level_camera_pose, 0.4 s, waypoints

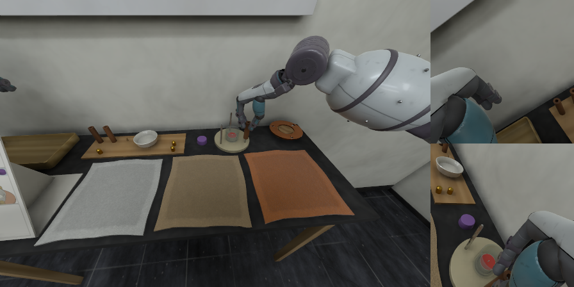R 119 304 444, 1 100 1, -71 0 70, 9, tips 21 41 153, 30 69 155, 6 74 154. L -597 151 346, 0 100 0, 9 0 -100, 119, tips 21 13 152, 30 -130 154, 6 -130 154. Base. Head -5 42. Camera 411, 0 67 74, 100 0 0
R530576361501600501429500570009t500500500i500500500m500500500 L351538336500600500509500400119t500500500i500500500m500500500 B500500500 E500500

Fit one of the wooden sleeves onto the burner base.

R530579361501600501429500570000t500509498i499497499m500497498
